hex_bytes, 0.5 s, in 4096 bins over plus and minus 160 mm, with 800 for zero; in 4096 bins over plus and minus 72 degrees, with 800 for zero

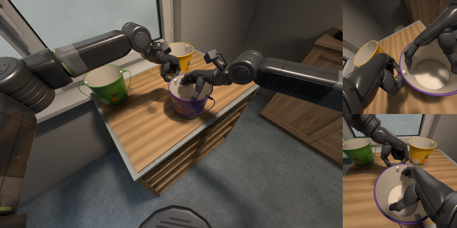R 46 343 378, -56 82 -13, -22 0 98, 96, tips 15 -7 122, 21 110 119, 4 114 119, -13 115 117, -28 111 97. L -7 334 452, 12 99 -12, -67 -1 -74, 0, tips 17 -35 106, 19 -54 108, 7 -45 61, -10 -44 55, -22 -42 50. Base. Head 9 34. Camera 461, -3 78 62, 100 4 0

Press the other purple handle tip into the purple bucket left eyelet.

7FC7FD80B8008008000007F96E37D08018378138037FE82B8027A88368017BB837800800800800800800DF47FE87F8097F277780280081A85380181A82580981A840800800800800800
